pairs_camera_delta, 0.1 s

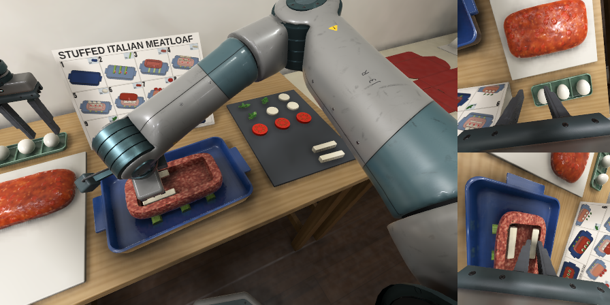R -196 63 560, -19 26 95, -37 -91 18, 17. L -543 -62 636, 0 65 76, -95 24 -20, 54. Base. Head -9 49. Camera 545, 0 -65 -76

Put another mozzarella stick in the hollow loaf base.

R: position x=+0 y=+7 z=+8 rotation rx=+0.1 ry=-0.3 rz=+0.0 grip=-2 | L: position x=+0 y=+0 z=+0 | base forward=+0 left=+0 turn_left=+0.0
